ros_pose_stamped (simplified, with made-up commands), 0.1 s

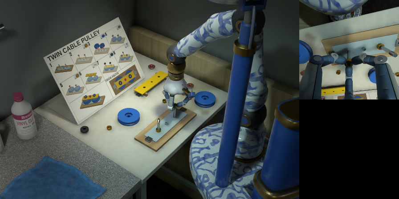R 315 166 70, 0 0 -100, 19 98 0, 15, tips 0 -16 131, 13 8 130, -13 7 130. Base. Camera -831 706 1130, 73 -28 -63, -35 -94 0
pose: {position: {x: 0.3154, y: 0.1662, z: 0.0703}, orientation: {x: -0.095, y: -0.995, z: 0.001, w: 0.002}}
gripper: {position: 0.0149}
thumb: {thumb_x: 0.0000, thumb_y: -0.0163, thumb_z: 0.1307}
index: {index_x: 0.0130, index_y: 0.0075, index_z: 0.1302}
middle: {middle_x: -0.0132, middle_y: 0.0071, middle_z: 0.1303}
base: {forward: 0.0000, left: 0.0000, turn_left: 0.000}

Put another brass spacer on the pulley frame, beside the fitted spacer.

pose: {position: {x: 0.3154, y: 0.1663, z: 0.0560}, orientation: {x: -0.095, y: -0.995, z: 0.001, w: 0.002}}
gripper: {position: 0.0002}
thumb: {thumb_x: 0.0000, thumb_y: -0.0118, thumb_z: 0.1283}
index: {index_x: 0.0067, index_y: 0.0039, index_z: 0.1261}
middle: {middle_x: -0.0062, middle_y: 0.0051, middle_z: 0.1263}
